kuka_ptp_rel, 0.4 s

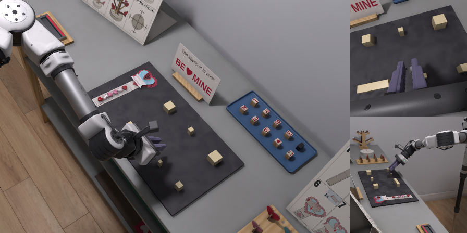R joints -33 99 110 127 144 74 -105, 732 -181 85, 72 -6 -69, -9 -100 0, 13. Torso joints 632. Base. Camera 330 -573 1040, 43 37 -82, 74 -66 9

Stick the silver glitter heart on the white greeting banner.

PTP_REL {A1 -12.41, A2 3.73, A3 1.61, A4 -1.98, A5 0.46, A6 -14.52, A7 7.61}
GRIP(10.3)
SET_torso({t1 -1.9})
